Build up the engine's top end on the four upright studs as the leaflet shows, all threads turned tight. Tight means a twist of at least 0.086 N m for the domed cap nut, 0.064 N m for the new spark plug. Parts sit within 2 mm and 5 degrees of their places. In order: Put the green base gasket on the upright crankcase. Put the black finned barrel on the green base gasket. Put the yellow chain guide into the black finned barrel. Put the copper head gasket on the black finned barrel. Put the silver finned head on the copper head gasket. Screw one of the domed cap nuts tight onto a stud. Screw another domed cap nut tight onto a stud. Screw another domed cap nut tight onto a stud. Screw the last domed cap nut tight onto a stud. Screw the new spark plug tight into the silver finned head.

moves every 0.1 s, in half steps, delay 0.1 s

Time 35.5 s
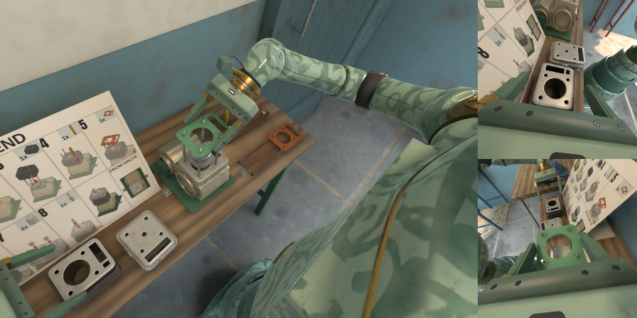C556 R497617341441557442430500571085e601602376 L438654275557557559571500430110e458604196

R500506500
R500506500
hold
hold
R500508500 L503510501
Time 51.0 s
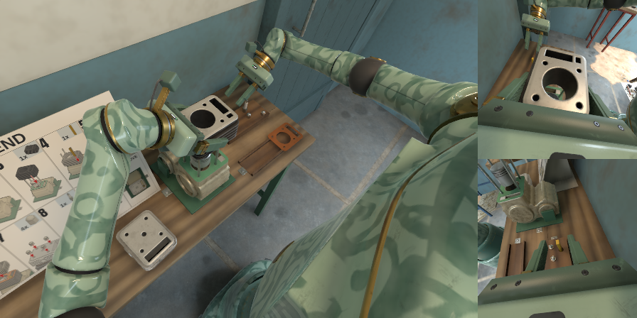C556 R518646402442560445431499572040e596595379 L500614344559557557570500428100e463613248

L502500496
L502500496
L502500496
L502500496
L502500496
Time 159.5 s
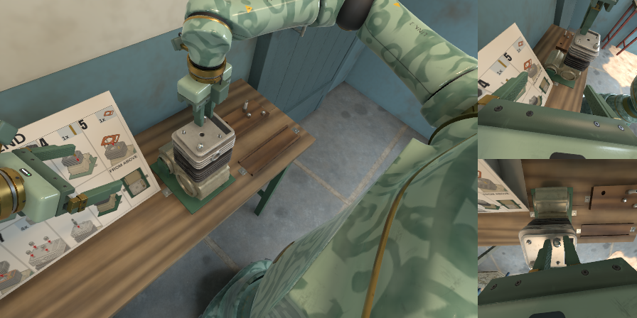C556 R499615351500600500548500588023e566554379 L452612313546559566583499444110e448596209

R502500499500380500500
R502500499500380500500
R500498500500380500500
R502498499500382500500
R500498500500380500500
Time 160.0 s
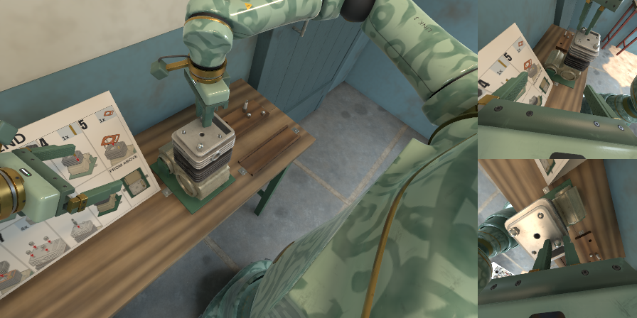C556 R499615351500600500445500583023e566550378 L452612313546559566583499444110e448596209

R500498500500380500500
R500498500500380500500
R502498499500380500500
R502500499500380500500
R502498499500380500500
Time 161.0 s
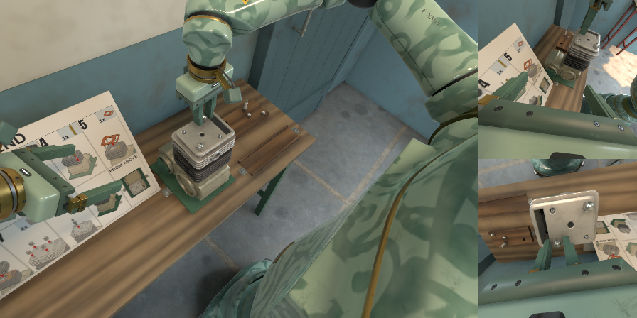C556 R498615351500600500435500424023e565543376 L452612313546559566583499444110e448596209

R502498499500508500484
R502498499500544500500
R500500500500584500500
R500500500500606500500
R500500500500610500500
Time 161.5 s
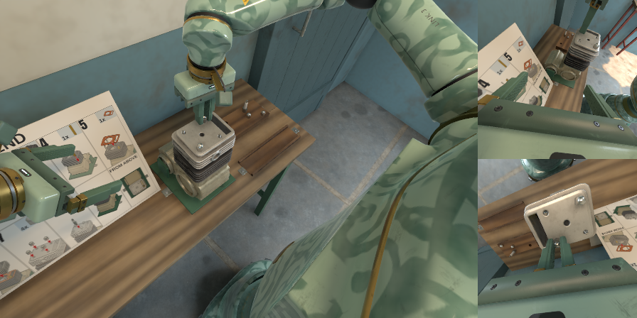C556 R498615351500600500415500447012e565544376 L452612312546559566583499444110e448596209

R502500499500610500500
R503500501500610500500e504522507
R503500501500610500500
R503500501500612500500
R502500499500610500500
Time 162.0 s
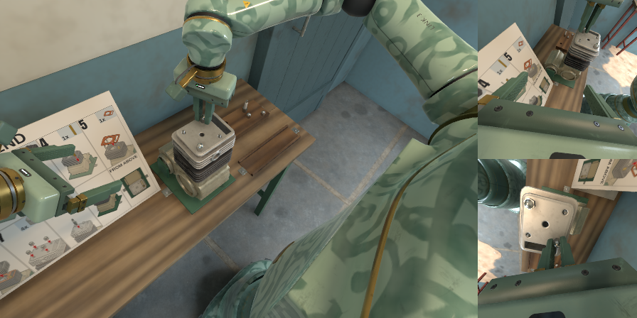C556 R498615351500600500410500543012e565548377 L452612312546559566583499444110e448596209

R502500499500610500500
R502500499500610500500
R503500501500606500500
R502500499500590500500
R502500499500572500500
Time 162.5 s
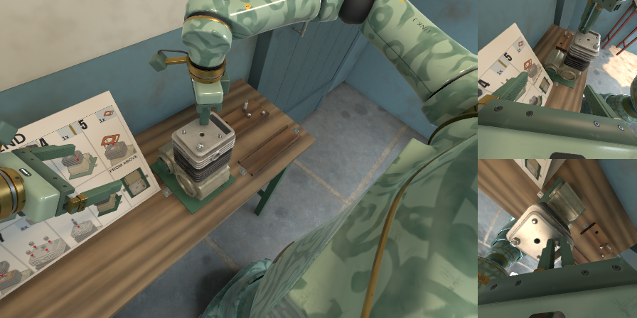C556 R498615351500600500487500599012e566552378 L452612312546559566583499444110e448596209

R502500499500564500500
R502500499500562500500
R502498499500560500500
R502498499500560500500
R502498499500560500500
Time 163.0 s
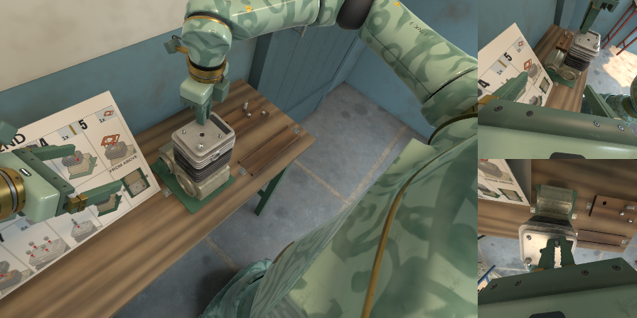C556 R498615351500600500546500589012e566555379 L452612313546559566583499444110e448596209

R502498499498562501500
R502498499498562501500
R502498499500560500500
R502498499500560500500
R502498499500560500500
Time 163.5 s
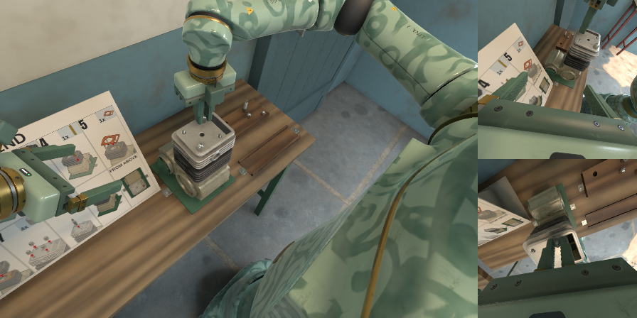C556 R498615352499600500586501550012e566558379 L452612313546559566583499444110e448596209

R502498499500562500500
R502498499500562500500
R502498499500562500500
R502498499500560500500
R502498499500560500500
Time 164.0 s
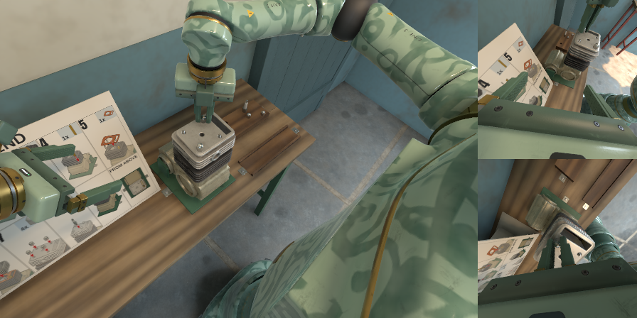C556 R498615352499600500600501497012e566561379 L452612313546559566583499444110e448596209

R502498499500560500500
R502498499498562501500
R502498499498562501500
R502498499500560500500
R502498499500560500500
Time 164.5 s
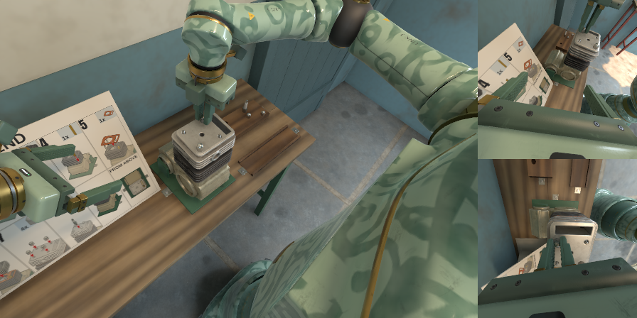C556 R499615352499600500583500444012e566565379 L452612313546559566583499444110e448596209

R502498499500560500500
R502498499500562500500
R502498499500562500500
R502498499500556500500
R502498499500536500500
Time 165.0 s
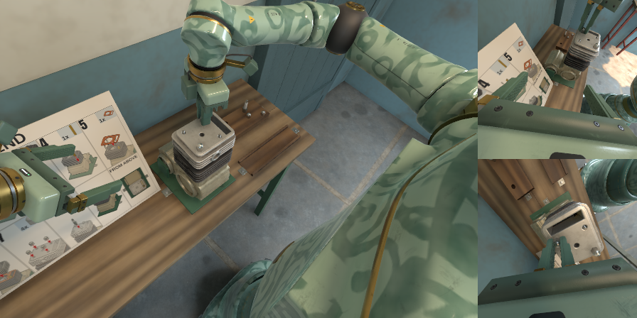C556 R499615351499600500540500408012e566568378 L452612313546559566583499444110e448596209

hold
hold
hold
R502498499500456500511
R502498499500412500500
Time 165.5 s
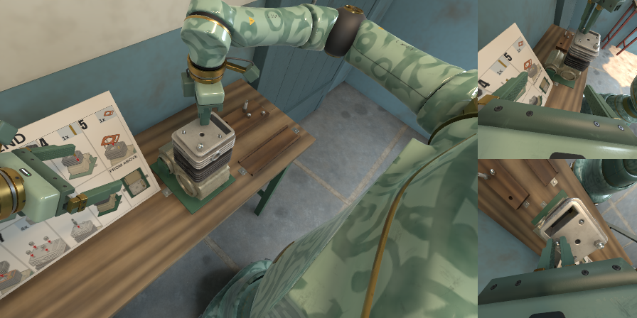C556 R499615351499600500525500403012e566569378 L452612313546559566583499444110e448596209

R502498499500394500500
R500498500500392500500e501482502
R500498500500392500500
R502500499500392500500
R502500499500392500500
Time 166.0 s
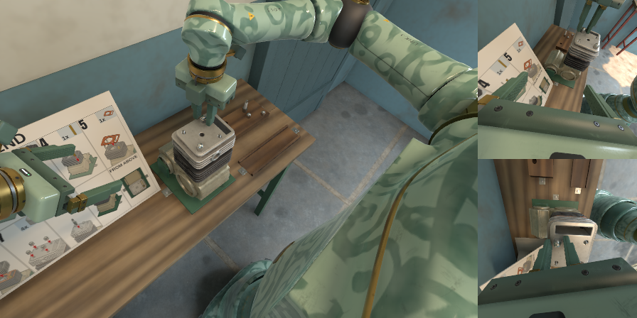C556 R499615351499600500591500459023e566564379 L452612313546559566583499444110e448596209

R500498500500394500500
R500498500500394500500
R500498500501392502500
R502500499501392502500
R502498499500392500500
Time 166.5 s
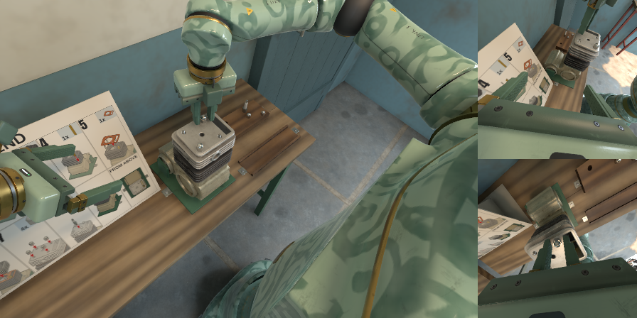C556 R498615351500600500585501553023e566558379 L452612313546559566583499444110e448596209

R502498499500392500500
R500498500500394500500
R500498500500392500500
R500498500500400500500
R502500499500436500500
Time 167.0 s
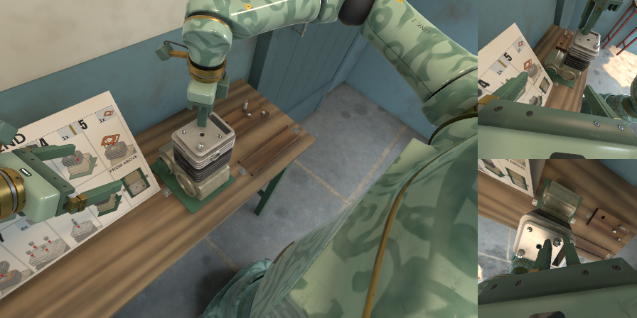C556 R498615351500600500503500600023e566552378 L452612313546559566583499444110e448596209

hold
hold
hold
R500498500500524500484
R500498500500546500500
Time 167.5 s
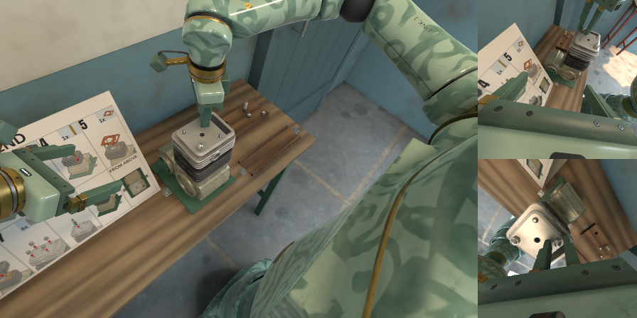C556 R499615351500600500475500597023e566551378 L452612313546559566583499444110e448596209

R500500500500558500500
R502500499500558500500
R502500499500558500500
R502500499500556500500
R502498499500492500500
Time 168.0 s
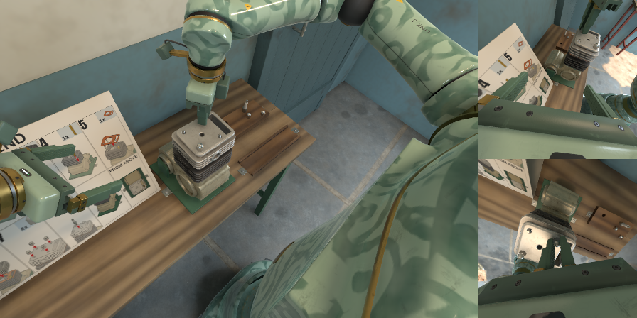C556 R498615351500600500522500597012e566553378 L452612313546559566583499444110e448596209

hold
hold
hold
hold
R500498500500500500510
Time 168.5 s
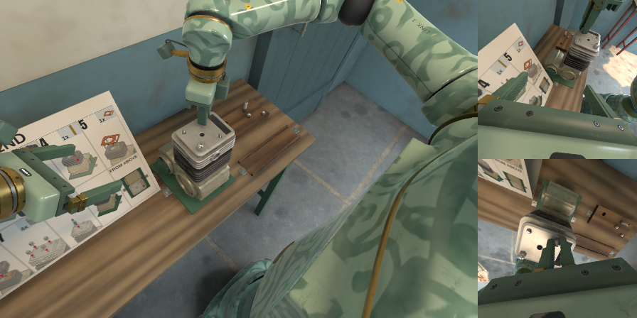C556 R499615351500600500519500598012e566553378 L452612313546559566583499444110e448596209

R500498500500500500503
R500500500500500500507
R502500499
hold
hold
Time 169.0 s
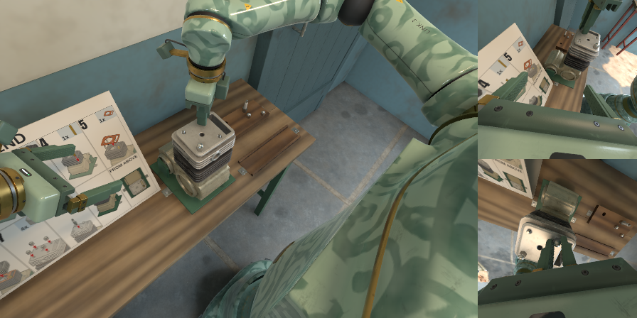C556 R498615351500600500519500598015e566553378 L452612313546559566583499444110e448596209

R500498500
hold
hold
hold
R502498499
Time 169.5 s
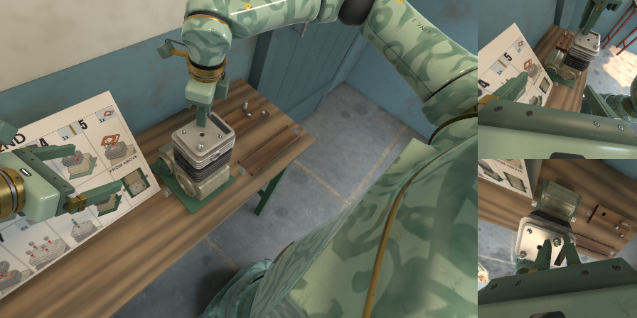C556 R498615351500600499519500598025e566552378 L452612313546559566583499444110e448596209

R504488502500496500500
R506476510500492500509
R514468527500480500500
R524468548500466500500
R538482571500452500500
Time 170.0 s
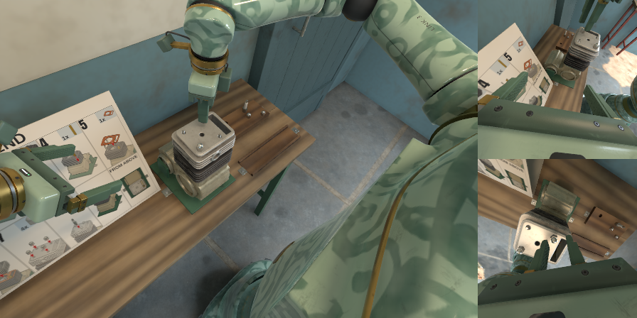C556 R500611354500600500512500599034e568550379 L452612312546559566583499444110e448596209

R545502587500440500500
R549524594500432500500
R549542594500432500500
R550558587500436500500
R548570581500438500500
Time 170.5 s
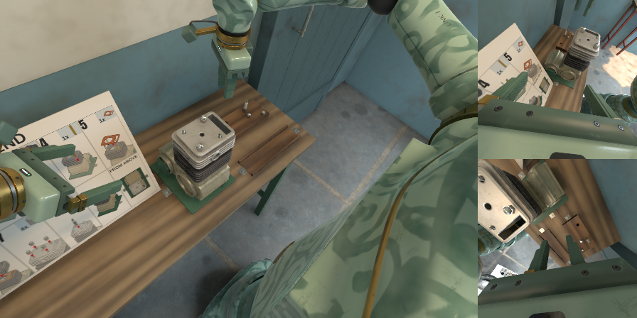C556 R511613376500600499460501592034e582549384 L452612313546559566583499444110e448596209

R548576576503440501500
R549582571503442501500
R548586565500444500500
R548588560500444500500
R548588553501448502500
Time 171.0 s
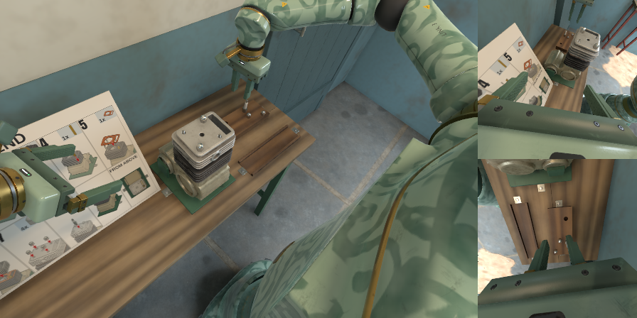C556 R523634396500600499418500558034e592558387 L452612313546559566583499444110e448596209

R548584548501452502500
R539570537502462499500
R530554526502472499500
R517530513500482500500
R509512507501492502500
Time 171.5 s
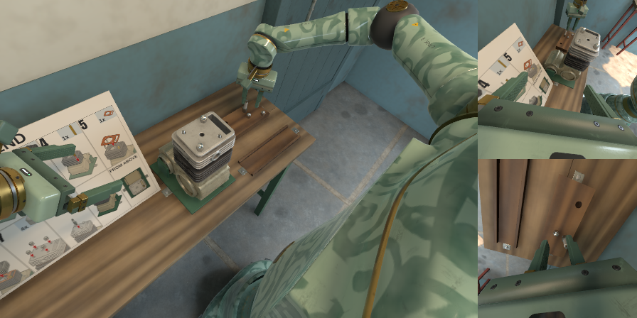C556 R534655407500600500403500523034e596568387 L452612313546559566583499444110e448596209

hold
hold
hold
hold
hold
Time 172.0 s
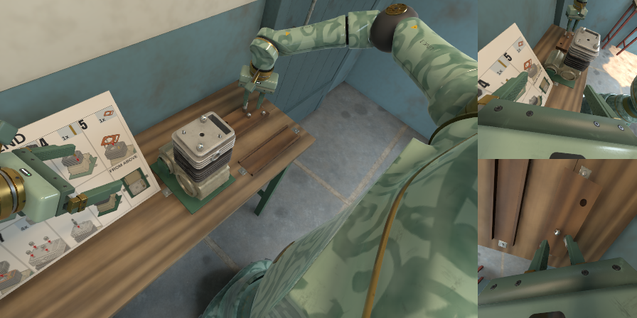C556 R535656408499600500402499519034e597569387 L452612313546559566583499444110e448596209

R500508500500496500500
R500520500500492500500
R500534500499492498500
R502544499499492498500
R502548499500494500500
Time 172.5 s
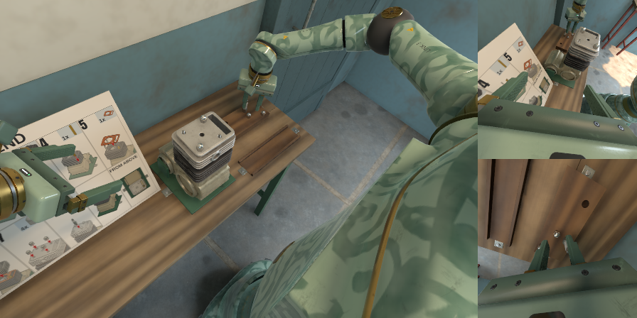C556 R535660409500600500401500515034e595571387 L452612313546559566583499444110e448596209

R502544499
R500530500
R500516500
hold
hold
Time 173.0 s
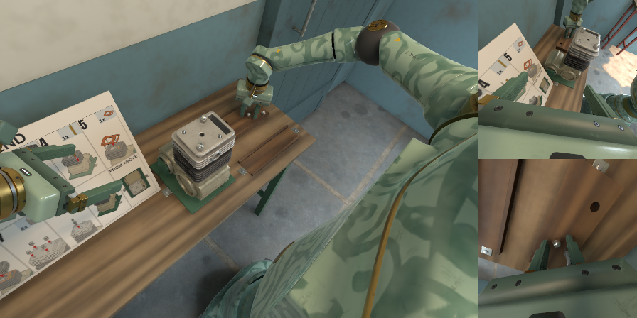C556 R535670409500600499401500512034e592577385 L452612313546559566583499444110e448596209

R502498499500500500473
hold
hold
hold
hold
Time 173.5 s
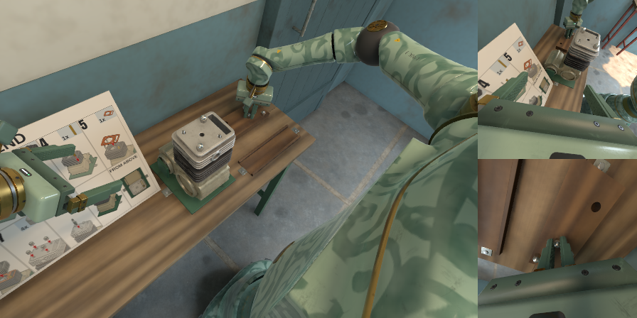C556 R535670408500600499401500512012e592577385 L452612313546559566583499444110e448596209

hold
R500494500
R499486498
R498468497500498500500
R495450491500494500500
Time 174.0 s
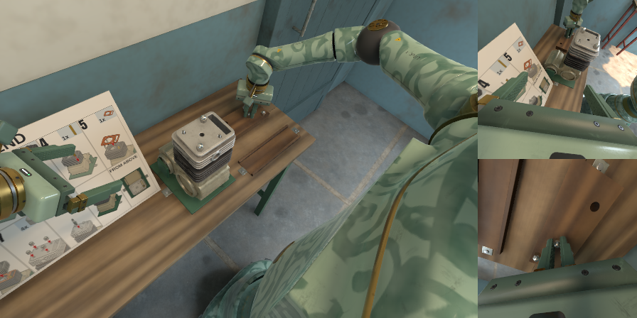C556 R535669408500600499401500513012e592576386 L452612313546559566583499444110e448596209

R489428481500486500500
R484410470500476500500
R479400457500466500500
R474396445499458498500
R470398434499452498500
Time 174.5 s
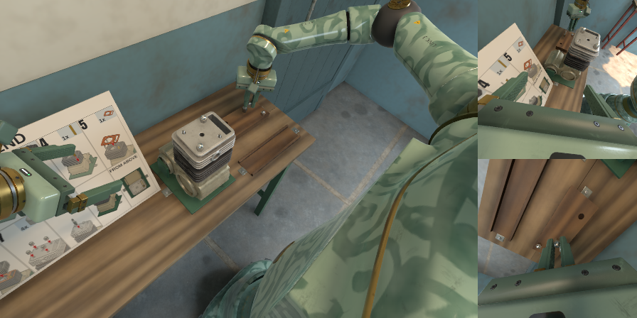C556 R532649402499600500400499496012e596564388 L452612313546559566583499444110e448596209

R468402426499450498500
R467410417499450498500
R465416411499450498500
R464424405499448498500
R464430400498446501500
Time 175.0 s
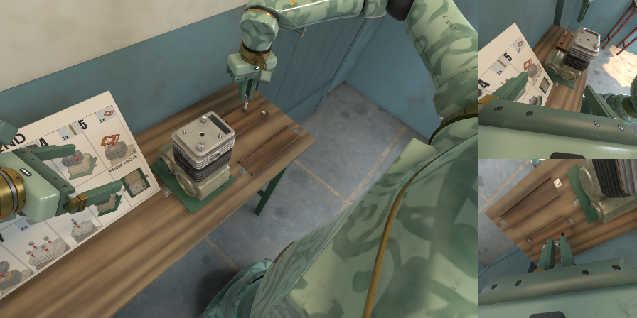C556 R523625383500600501412501453012e593549387 L452612313546559566583499444110e448596209

R461440395498444501500
R461454393499442498500
R462470390499442498500
R464486393498442501500
R470498415498450501500
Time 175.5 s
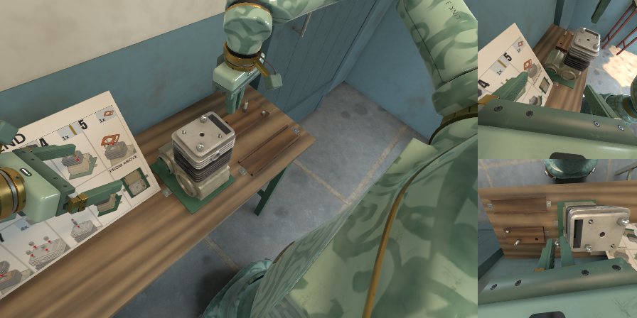C556 R513611355501600501446501416012e579540381 L452612313546559566583499444110e448596209

R479506438498462501500
R488506465498478501500
R495502484500490500500
R500500496
hold
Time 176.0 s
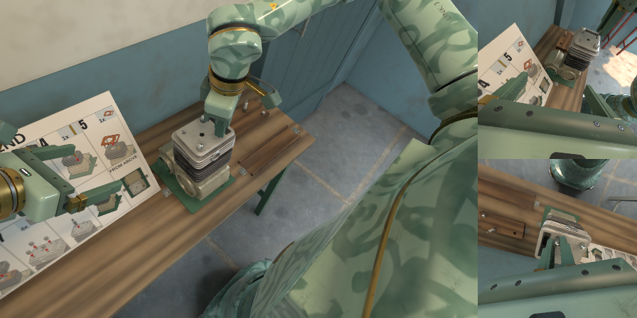C556 R508612341500600501474501404012e569539377 L452612313546559566583499444110e448596209

hold
hold
hold
R500504500498500501500
R501510502
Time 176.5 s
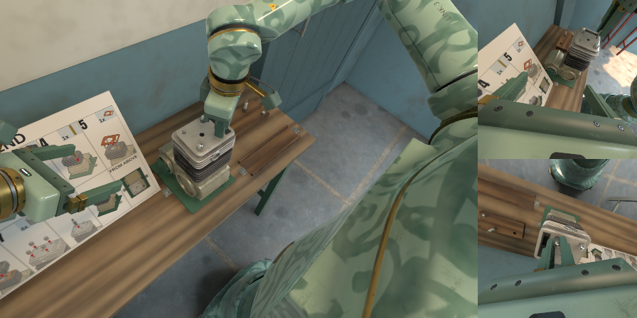C556 R508612341500600501474501404012e569539377 L452612313546559566583499444110e448596209

R501512502498500501500
R501512502
R500512500
R502510499500508500500
R502504499500546500500
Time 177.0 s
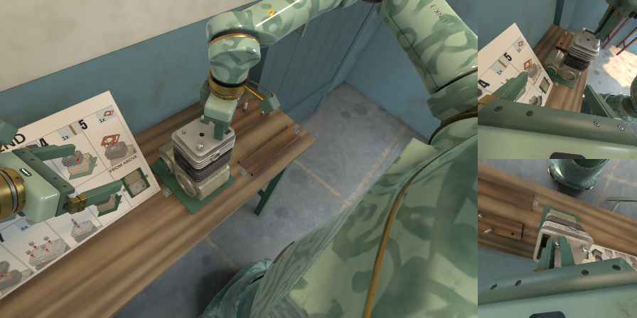C556 R508615341500600500474500404012e569542378 L452612312546559566583499444110e448596209

R502506499500590500500
R502506499500612500500
R502504499499616498500
R502506499499616498500
R502506499500616500500
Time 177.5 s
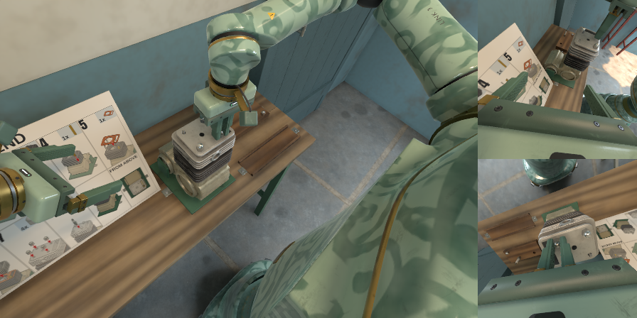C556 R508615341500600500415500447012e569544378 L452612312546559566583499444110e448596209

R502504499500616500500
R502504499498618501500
R502504499498618501500
R502504499499618498500
R502504499499618498500
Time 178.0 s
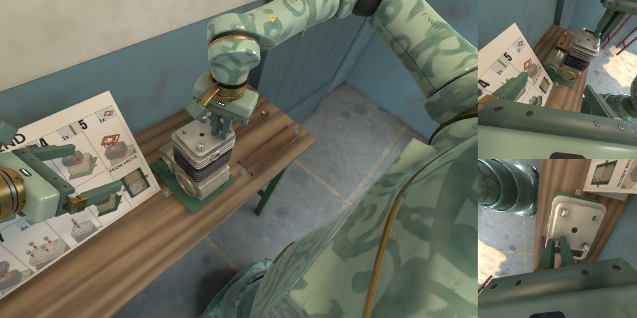C556 R508615341499600500412499547012e569549380 L452612312546559566583499444110e448596209

R502504499500616500500
R502504499500616500500
R502504499500618500500
R502504499500616500500
R502504499497616499500
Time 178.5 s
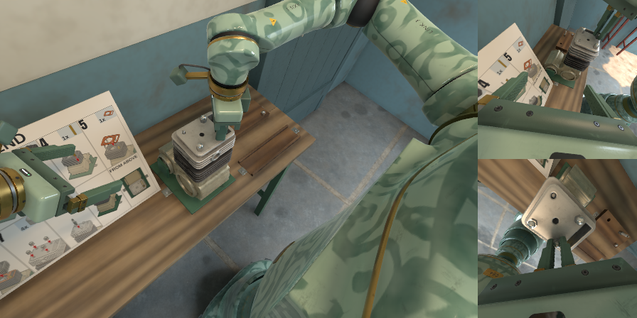C556 R508615341499600500497500600012e569554380 L452612312546559566583499444110e448596209

R502504499497616499500
R502504499500616500500
R502504499500616500500
R502504499499616498500
R502504499499616498500
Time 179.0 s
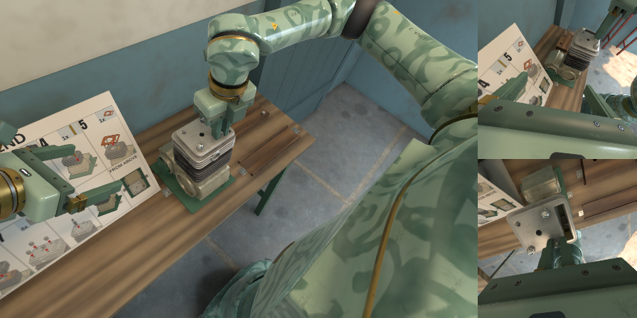C556 R508615342499600500585501552012e570561381 L452612312546559566583499444110e448596209

R502504499499618498500
R502504499500616500500
R502504499500616500500
R502504499498618501500e499544494
R502504499498610501500
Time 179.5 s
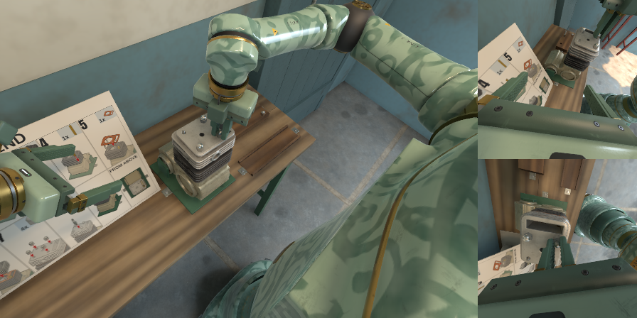C556 R508615342500600500588501452012e570568380 L452612312546559566583499444110e448596209

R502500499497570499500
R502494499499528498500
R502494499500506500500
hold
hold
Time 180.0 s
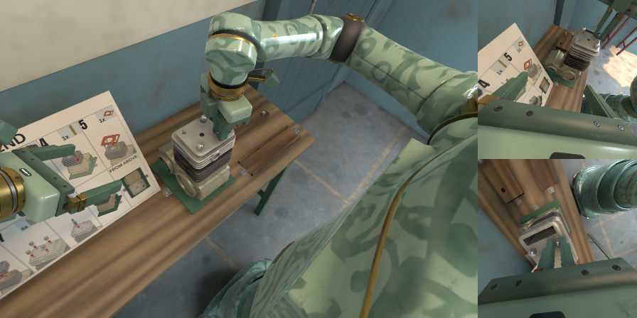C556 R508615342500600500552500415012e569574379 L452612313546559566583499444110e448596209

R502496499500452500511
R502496499500404500500
R500498500500382500500
R500500500500380500500
R500500500500380500500
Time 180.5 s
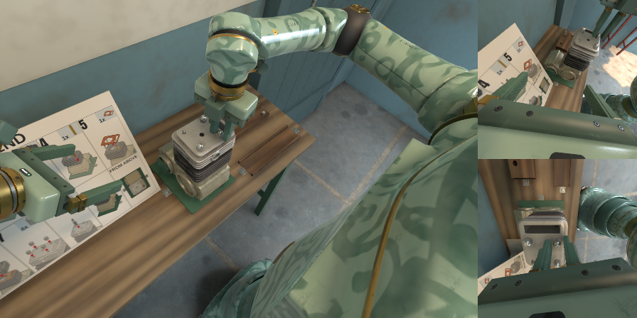C556 R508615341500600500589500455023e569569380 L452612312546559566583499444110e448596209

R502500499501380502500
R502498499499382503500
R502498499500382500500
R500500500500380500500
R500500500500380500500
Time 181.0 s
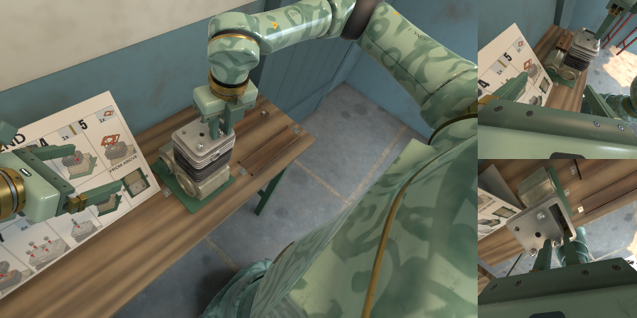C556 R508615341500600500581501558023e570560381 L452612313546559566583499444110e448596209

R502498499501380502500
R502498499501382502500
R500498500500380500500e502482499
R500498500500380500500
R502500499500382500500
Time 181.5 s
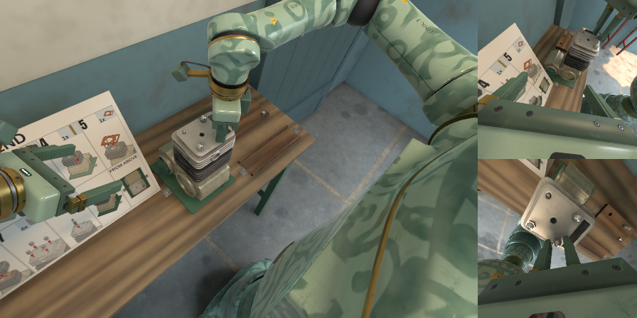C556 R508615341500600500485500599023e570553380 L452612313546559566583499444110e448596209

R502500499500380500500
R500498500500380500500
R500498500498382501500
R502498499498380501500
R503498501501380502500
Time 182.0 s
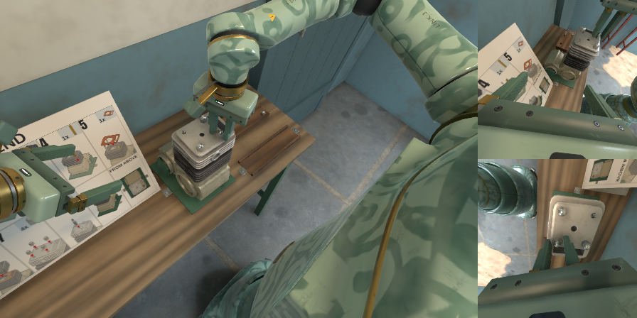C556 R508615341500600499406500533023e569547379 L452612312546559566583499444110e448595209

R502500499501380502500
R500500500500382500500
R500498500500380500500
R500498500501388502500
R502498499500428500500
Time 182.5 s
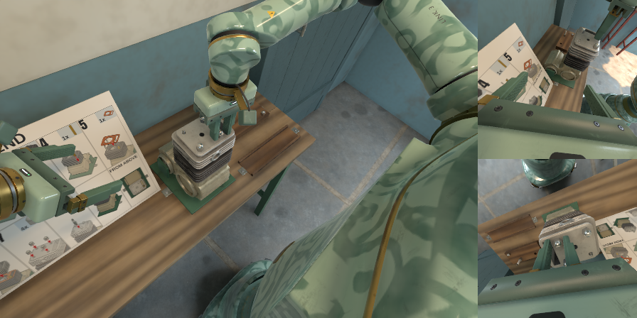C556 R508615342499600499427499432023e569542378 L452612313546559566583499444110e448595209

R502500499500472500500
hold
hold
R500498500500550500484
R500498500500598500500
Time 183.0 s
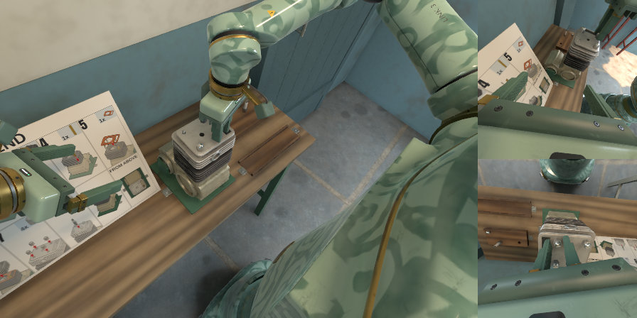C556 R508615341499600499453499412023e569541378 L452612313546559566583499444110e448595209

R500500500499618498500
R503500501499620498500
R503500501500620500500
R503500501502620499500e501526506
R503500501499620498500
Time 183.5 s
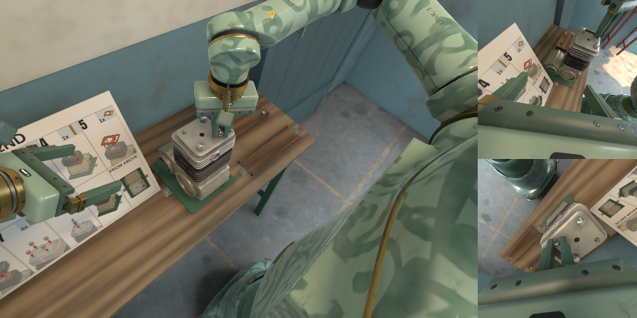C556 R508615341499600499400499492012e569545379 L452612312546559566583499444110e448595209

R503500501499620498500
R503500501500620500500
R503500501500620500500
R503500501499620498500
R503500501499620498500
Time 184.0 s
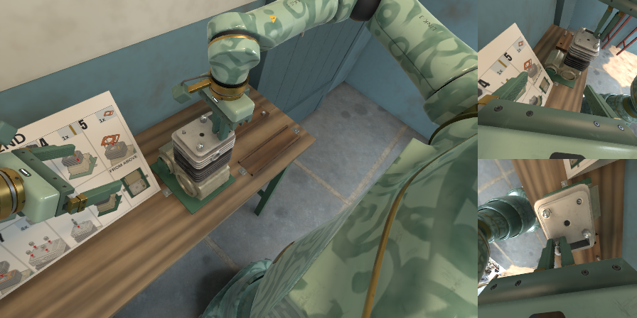C556 R508615341499600500446500584012e570551380 L452612312546559566583499444110e448596209

R503500501499620498500
R503500501500620500500
R502500499500620500500
R502500499499618498500
R502500499499620498500
